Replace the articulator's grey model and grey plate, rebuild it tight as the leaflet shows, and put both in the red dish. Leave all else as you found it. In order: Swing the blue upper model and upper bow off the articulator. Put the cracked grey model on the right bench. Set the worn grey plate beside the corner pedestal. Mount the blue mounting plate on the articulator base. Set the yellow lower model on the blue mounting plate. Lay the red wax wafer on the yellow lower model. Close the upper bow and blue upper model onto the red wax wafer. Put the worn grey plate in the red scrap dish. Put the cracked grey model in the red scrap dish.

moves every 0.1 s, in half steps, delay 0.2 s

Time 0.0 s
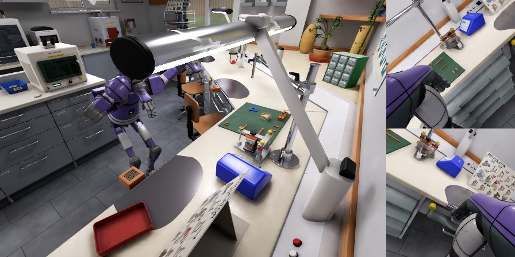C532 R434627499500600500567500426096t515488623i521606624m504606625r487607622e366617477 L504613586500600500433500574096t515512623i521394624m504394625r487393622e473607665

hold
R500494500 L500494500
R499478502e493474503 L499478502e492474504
R499460502e488452507 L498460503e487452508
R497450501498500499500e487444508 L496450502498500499500e486440507
R500450500e490446508 L500452500e487440505
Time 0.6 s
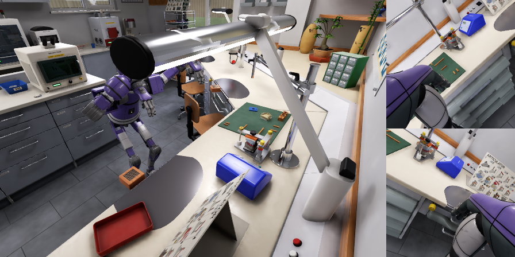C532 R433623499500600500567500426096t515488623i521606624m504606625r487607622e365612478 L503609587500600500433500575096t515512623i521394624m504394625r487393622e471602665

R501458498e491452506 L502458497500500500500e491444503
R501474498502500501500e492466504 L504474498e493458503
R501492498e494484501 Le497480501
hold
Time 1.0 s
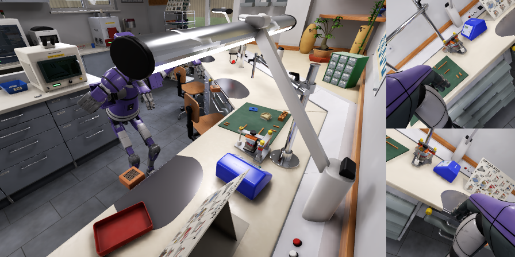C532 R433614499500600499567500426096t515488623i521606624m504606625r487607622e363602479 L503600587500600500433501574096t515512623i521394624m504394625r487393622e469590666

L500500500
L500498500500500500500
hold
hold
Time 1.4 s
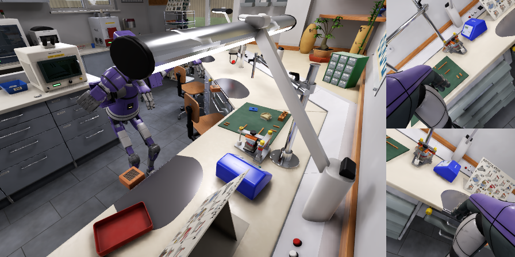C532 R434614499500600500567500426096t515488623i521606624m504606625r487607622e362602479 L504600586500600500433500575096t515512623i521394624m504394625r487393622e469590666

R502500501501500498500
R506504506507502497500
R509510511512504496500
R512514518519506493500e501508498
R516518523526508491500e499512497
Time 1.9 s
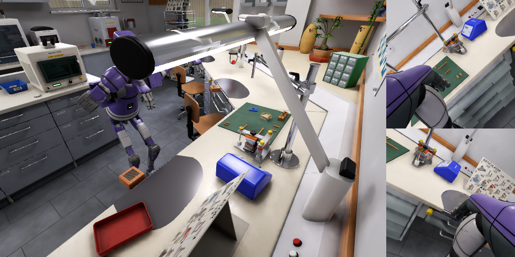C532 R434615500501600503566502425096t515488623i521606624m504606625r487607622e363603479 L504600586500600500433500575096t515512623i521394624m504394625r487393622e469590666

R519522529531510490500e496516495
R523524535538512490500e502520497
R524522540544516489500e501524496
R526522547553520490500e503534495
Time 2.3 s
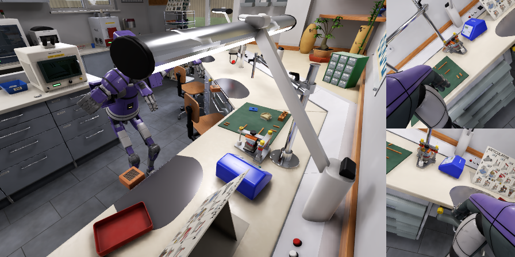C532 R438619506508597522562512422096t515488623i521606624m504606625r487607622e363606478 L504600586500600500433500575096t515512623i521394624m504394625r487393622e469590666

R525522553560524490500e499534494
R525518556567526494500e501536496
R525512560574530497500e496538495
R524502564584534501500e499540497
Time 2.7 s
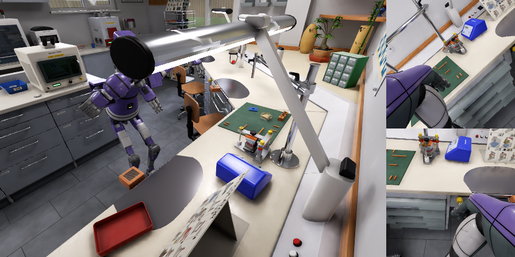C532 R444623517521581555552538423096t515488623i521606624m504606625r487607622e363613477 L504600586500600500433500575096t515512623i521394624m504394625r487393622e469590666

R522488568596536507500e489540495
R519468568609536511500e488538497
R514440558612532513500e477534494
R508416542615526512500e475530495
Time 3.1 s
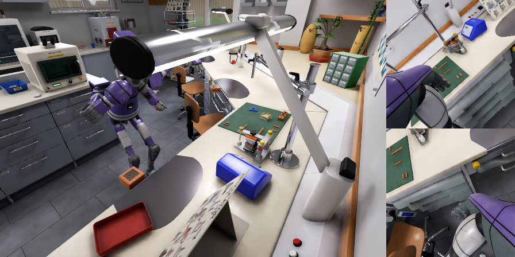C532 R450620532538535586534580452096t515488623i521606624m504606625r487607622e362621477 L504600586500600500433500575096t515512623i521394624m504394625r487393622e469590666

R505400521613524511500e466520494
R506392494614524514500e467516495
R508390467617524516500e465514495
R511400437617526519500e466516496
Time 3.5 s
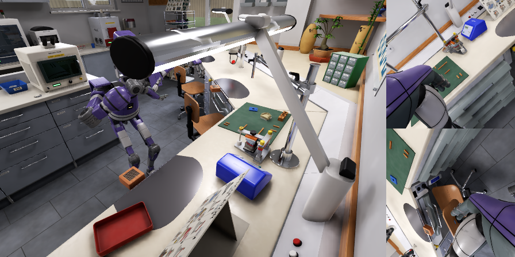C532 R453596539558461572523592531096t515488623i521606624m504606625r487607622e356625476 L504600586500600500433500575096t515512623i521394624m504394625r487393622e469590666

R513410412620526523500e468514498
R513426398622522527500e468512498
R513444395621520528500e472508498
R510466406614516531500
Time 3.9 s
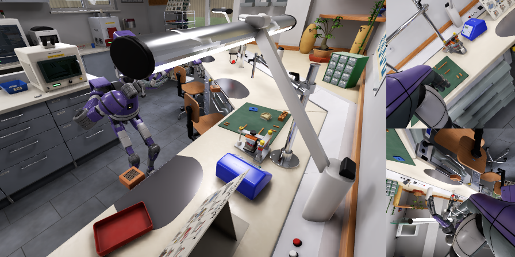C532 R456578523573434519522550584096t515488623i521606624m504606625r487607622e349627475 L504600586500600500433500575096t515512623i521394624m504394625r487393622e469590666

R509486422609512532500
R509500441599508535500e496492499
R510510461594506539500e497478498
R512516479587508542500e510462499
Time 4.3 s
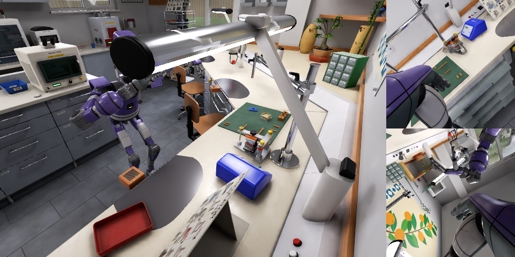C532 R458573502585460465529479593096t515488623i521606624m504606625r487607622e346626475 L504600586500600500433500575096t515512623i521394624m504394625r487393622e469590666

R515520488582512543500e519452501
R514528493576514544500e522446503
R509540494571518545500e519448503 L500500500
R499554494568522546500
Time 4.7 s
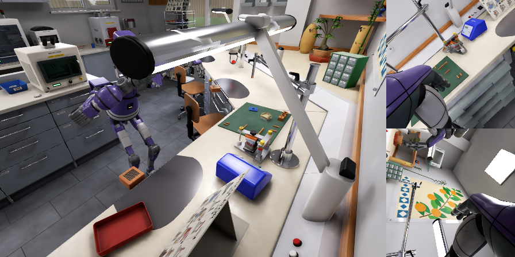C532 R461579497586514450547439563096t515488623i521606624m504606625r487607622e349617475 L504600587500600500433500575096t515512623i521394624m504394625r487393622e469590666

R488570492566524549500
R476578493561524549500
R464586493559528549500
R456586494554528546500
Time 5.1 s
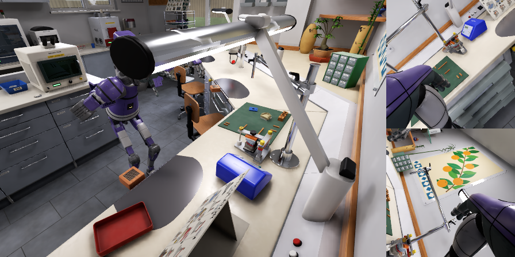C532 R459596496561568460578440517096t515488623i521606624m504606625r487607622e353611476 L504600587500600500433500575096t515512623i521394624m504394625r487393622e469590666

R452580499546526543500
R448572501540524541500
R449562504534524540500
R451552505529520536500
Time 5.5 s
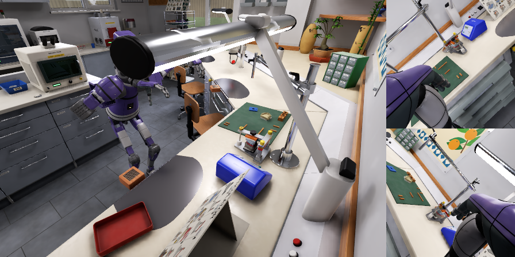C532 R449612496534591478592462486096t515488623i521606624m504606625r487607622e352611476 L504600586500600500433500575096t515512623i521394624m504394625r487393622e469590666

R458538505523516530500
R462532506519514525500
R469524506513512521500
R478516504509508516500e504502501
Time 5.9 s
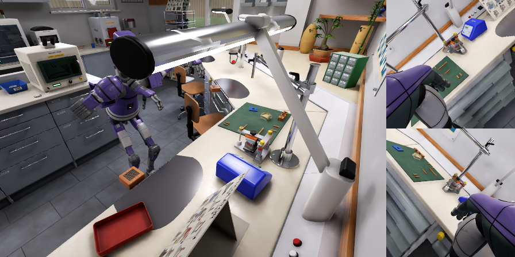C532 R438622498509599494594489468096t515488623i521606624m504606625r487607622e351611476 L504600586500600500433500575096t515512623i521394624m504394625r487393622e469590666

R488508504e503506499
R494504501502502504500
hold
hold
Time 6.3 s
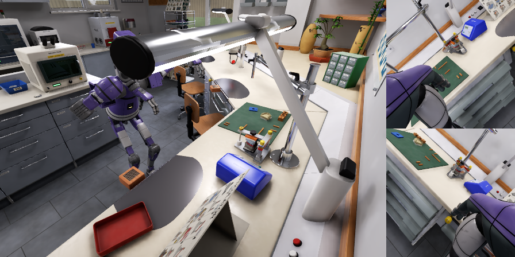C532 R434625499501600500593499463096t515488623i521606624m504606625r487607622e352611476 L504600586500600500433500575096t515512623i521394624m504394625r487393622e469590666

hold
L502502501
L504510505499498502500
L508520510498496503500
L510532514497492505500e507534512
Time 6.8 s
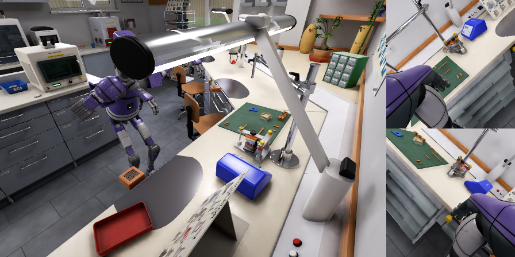C532 R434625499500600500593500463096t515488623i521606624m504606625r487607622e352611476 L504601587499600499433500574096t515512623i521394624m504394625r487393622e469591667

L513544513497492508500e505538513
L510558509496492509500e509548511
L509568501495494511500e516564508
L503574488495496511500e524570497
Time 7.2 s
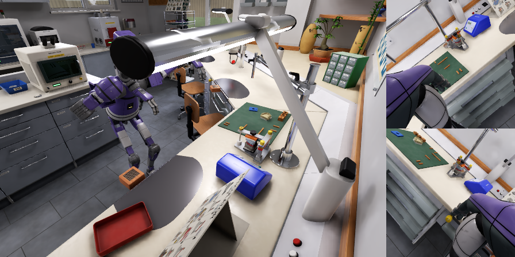C532 R434625499500600500593500463096t515488623i521606624m504606625r487607622e352611476 L506610589495600497429499570096t515512623i521394624m504394625r487393622e471599669

L495578472497500512500e529568486
L485576454498504511500e534570475
Re501500498 L474570439498510506500e538566461
L463562427499514504500e544564445
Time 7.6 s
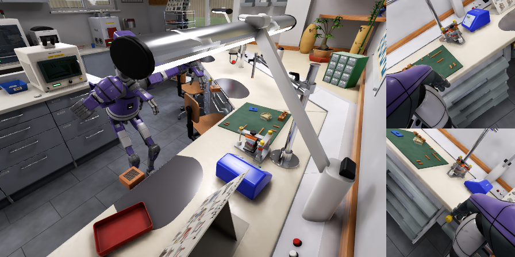C532 R434625499500600500593500463096t515488623i521606624m504606625r487607622e352611476 L505625583486599493429495570096t515512623i521394624m504394625r487393622e477614666

L452552414500518500500e544546435
L445540410501520496500e540530433
L442528418501520491500e535518434
L439520423502522489500e533508430
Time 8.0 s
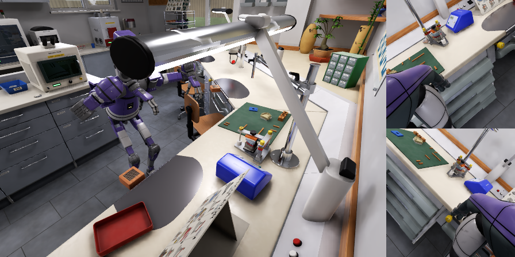C532 R434625499500600500593500463096t515488623i521606624m504606625r487607622e352612476 L495636567486599496438494578096t515512623i521394624m504394625r487393622e485625654

L444514433503520488500e527498431
L447508440502518487500e523492438
L455506455501514488500e514486454
L464504468501512488500e510488463
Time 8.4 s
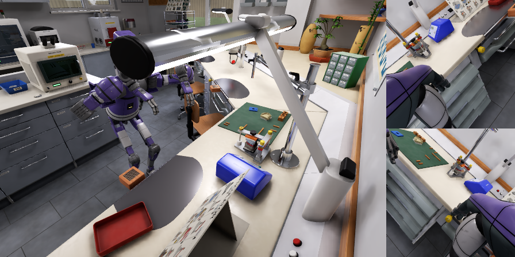C532 R434625499500600500593500463096t515488623i521606624m504606625r487607622e352612476 L483640553494600499450498586096t515512623i521394624m504394625r487393622e491625640

L476502479500508493500e506492473
L486500488501504496500e505496486
hold
hold
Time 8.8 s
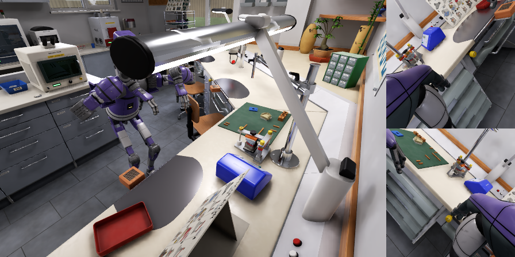C532 R434625499500600500593500463096t515488623i521606624m504606625r487607622e352612476 L478640548500600500455500589096t515512623i521394624m504394625r487393622e493623634

hold
B503500501
B510501502
B520503504
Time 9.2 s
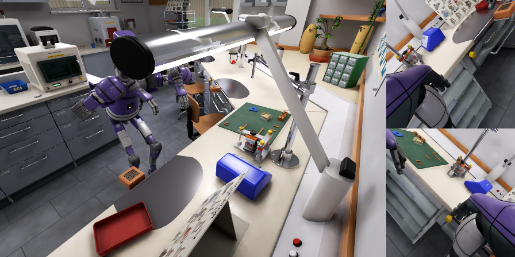C532 R434625499500600500593500463096t515488623i521606624m504606625r487607622e353612475 L478640548500600500455500589096t515512623i521394624m504394625r487393622e493623633

B531504506
L505504496 B540505509
B548506510
B554508512
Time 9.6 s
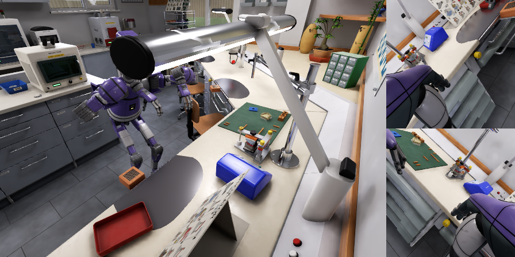C532 R447625492500600500594500465096t515488623i521606624m504606625r487607622e364612468 L490640541500600500453500588096t515512623i521394624m504394625r487393622e501623628

B560508513
B565509514
B568509514
B571510515
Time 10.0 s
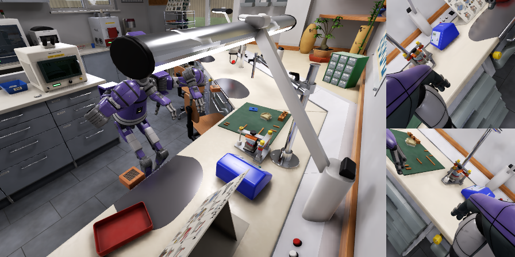C532 R467625480500600500595500468096t515488623i521606624m504606625r487607622e387612452 L509640531500600500450500587096t515512623i521394624m504394625r487393622e519623617

B570510515
B570510515
B567509514
B563508514
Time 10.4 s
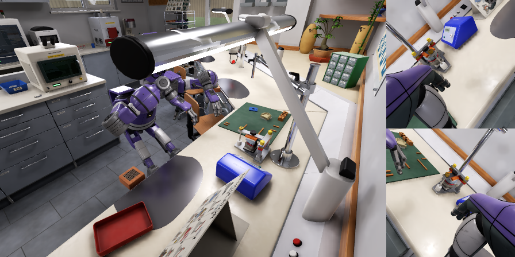C532 R496625465500600500596500472096t515488623i521606624m504606625r487607622e417612434 L535640517500600500446500584096t515512623i521394624m504394625r487393622e541623605

B560508513
B552507511
B546506510
B536505508
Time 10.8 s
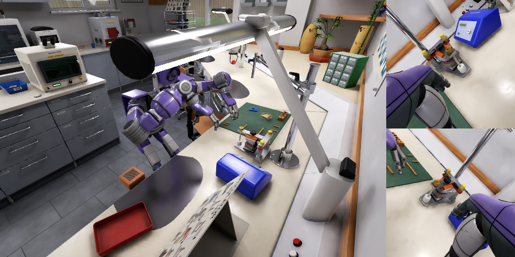C532 R520625454500600500597500476096t515488623i521606624m504606625r487607622e443612419 L558640507500600500443500582096t515512623i521394624m504394625r487393622e560623595

B528504506
B518502504
B508501502
hold
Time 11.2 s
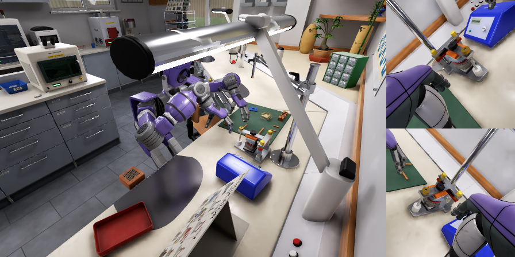C532 R533625449500600500597500478096t515488623i521606624m504606625r487607622e456612413 L569641503500600500442500581096t515512623i521394624m504394625r487393622e570623590

hold
hold
hold
hold
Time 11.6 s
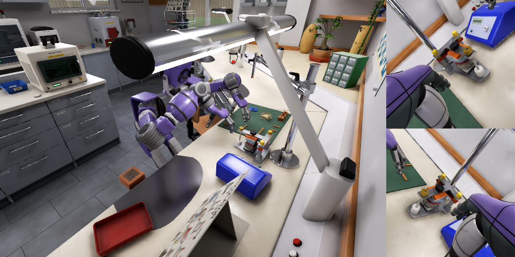C532 R533625449500600500598500478096t515488623i521606624m504606625r487607622e456612413 L569640503500600500442500581096t515512623i521394624m504394625r487393622e570623590

hold
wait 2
Li501500500m501500500r500516501
Li502500500r500543492
Li502500500m502500500r502562465
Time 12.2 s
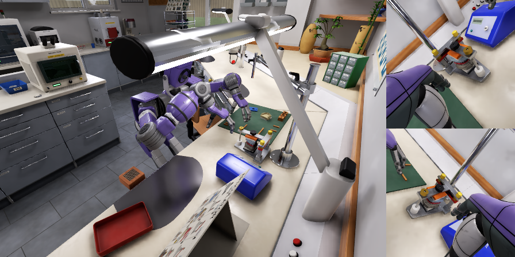C532 R533625449500600500598500478096t515488623i521606624m504606625r487607622e456612413 L569640503500600500442500581096t515512623i522395624m504394625r487403623e570623590

Lr503548448
hold
Lr501504480
Lr500501493
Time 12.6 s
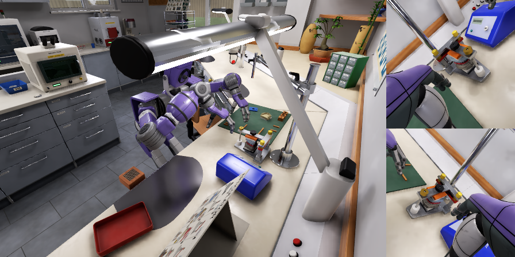C532 R533625449500600500597500478096t515488623i521606624m504606625r487607622e456612413 L569640503500600500442500581096t515512623i523394624m506394625r490460574e570623590

Lr500499495
Lr500499497
Ri501500500m501500500r500484501
Ri502500500r500456492
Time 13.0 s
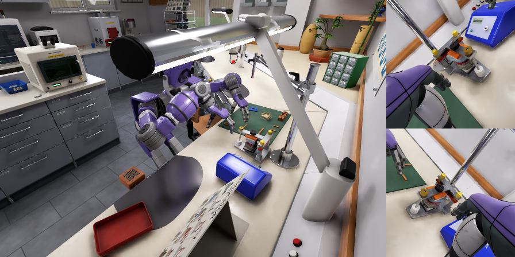C532 R533625449500600500598500478096t515488623i521606624m504606625r487607622e456612413 L569640503500600500442500581096t515512623i523394624m506394625r490460566e570623590

Ri502500500m502500500r502438465
Rr503452448
Rr502479458
hold
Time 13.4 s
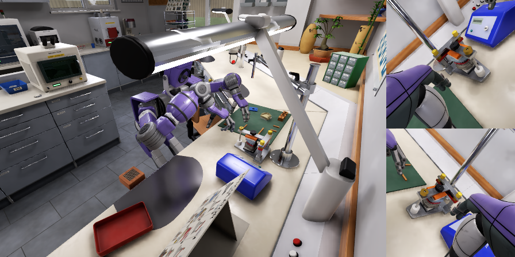C532 R533625449500600500598500478096t515488623i523606624m506606625r489543589e456612413 L569640503500600500442500581096t515512623i523394624m506394625r490460566e570623590

Rr500499494
Rt500501500i501495501m500498500r500500496 Lt500498500i501505501m500502500
R509502504500494500500t500505501i501492501m500495500 L505506496500504500500t500493501i501508501m500507500
R522504510500484500500i500493501m500495500r500501498 L511514491500508500500t500490501i500507501m500510500
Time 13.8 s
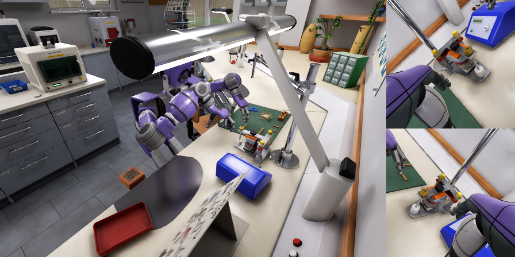C532 R533625449500600500598500478096t515488623i523604625m506606625r490539568e456612413 L569640503500600500442500581096t515512623i523396625m506394625r490460566e570623590

R543510522500470500500t500507501i500496500m500495500 L517524485500512500500i500505500m500505500
R562514530500456500500t500505500m500495500 L520528482500516500500t500497501i500501500m501500500
R583518534498442499500t500504501i500499500m500498500 L518524483500514500500t500492501i500505500m500504500r500500499
R598520537495432497500t500515502i500493501m500493500r500500498 L513518487500512500500t500499500i500501500m500501500r500499500
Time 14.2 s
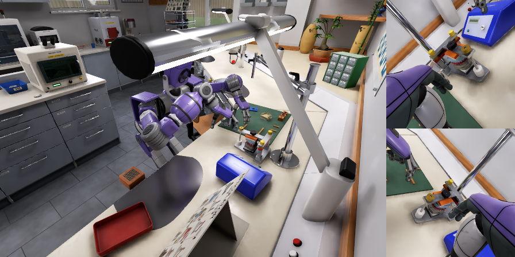C532 R541627452500600500600500498087t515496624i524596625m506599625r490540566e463614414 L572644500500600500448500586085t515502624i524404625m506402625r490460566e570625590

R604524529490428493500t500501500i499500500m500498500r501500500 L507510493t500496500i500502500m500503500r500500499
R603522516485430490500t500498499i500501500r501500500 Lt500503499i500499500r500500501
R594520503481436485500r500500501 L500500500i500499500
R585518495480442484500
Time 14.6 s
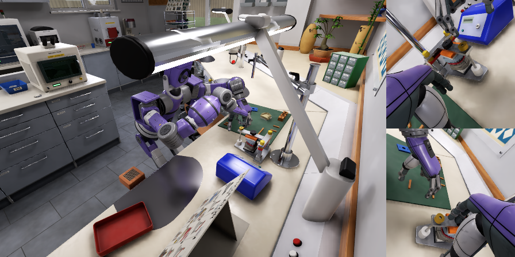C532 R562631458504600494589499546080t515500625i523595626m506596625r491540566e480618423 L574647499500600501453499588079t515499625i524406626m506404625r490460566e571627589

R570516492481452485500
R556514492485462487500 Lt500501500
R538516494490474491500
R521518497494486494500
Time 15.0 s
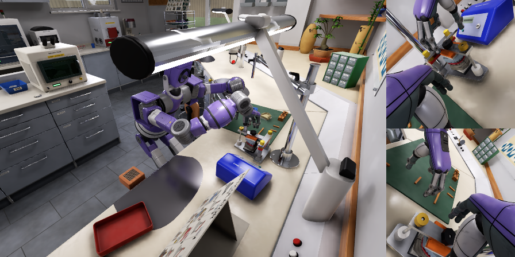C532 R578635456517597485567500575083t515498624i524596626m506596625r490540566e491618431 L574647499500600501453500588082t515501624i524405626m506405625r490460567e570627590

R508514498
hold
hold
hold
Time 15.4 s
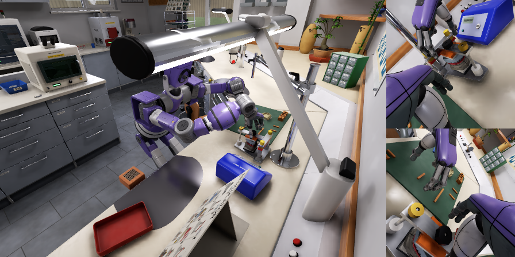C532 R581637455520597484562500579083t515497624i524596626m506596625r490540566e492619433 L574647499500600500453500588082t515502624i524405626m506405625r490460567e570627590

R500514500
R499526497500498500500e494510494
R499536497
R500538500
R499536502
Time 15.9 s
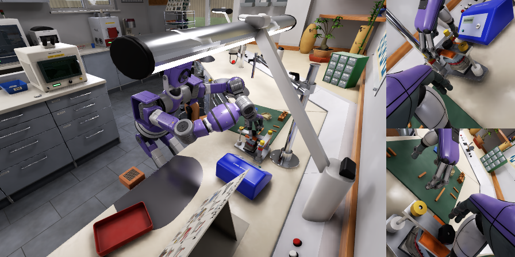C532 R581641455521597484561500579083t515497624i524596626m506596625r490540566e491621432 L574647499500600500453500588082t515502624i524405626m506405625r490460567e570627590

R500528500
R500516500
R500506500
hold
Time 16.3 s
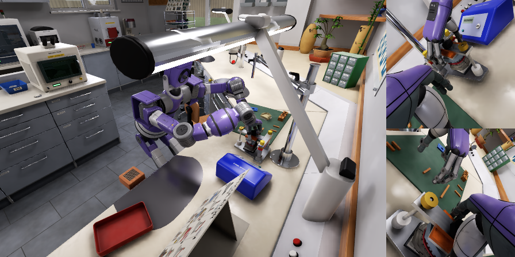C532 R581648455521597484561500579083t515497624i524596626m506596625r490540566e491625431 L574647499500600500453500588082t515502624i524405626m506405625r490460567e570627590

hold
Rt500506500i500496500m500495500
R500500500
Rt500506500m500495500
Rt500505500i500496500m500495500
Rt500505500m500495500
